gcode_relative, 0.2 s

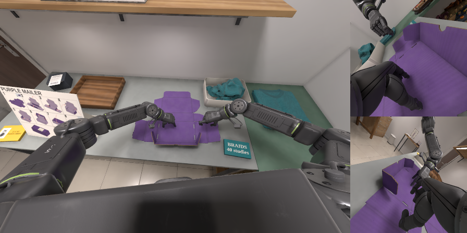R 411 -212 82, 2 11 -99, 12 99 12, 26, tips 12 14 90, 13 68 92, 5 36 62, -8 34 55, -18 33 50. L 465 -8 14, 0 0 -100, 2 100 0, 43, tips 12 0 105, 12 -74 107, 5 -38 53, -8 -36 47, -19 -35 43. Base. Head -6 57. Camera 120 -8 662, 54 -5 -84, -10 -100 0

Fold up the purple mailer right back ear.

T1 G91 G1 X37.4 Y4.2 Z13.1 A-1.2 B0.2 C0.0 S28.8
T2 G91 G1 X-7.9 Y-18.9 Z13.8 A0.6 B-0.2 C-0.4 S47.2
T2 M100 (thumb) -0.9 12.1 -1.8
T2 M100 (index) -0.1 -9.1 -2.0
T2 M100 (middle) 0.0 0.8 6.8
T2 M100 (ring) 0.0 0.2 3.2
T2 M100 (little) 0.9 1.0 3.1
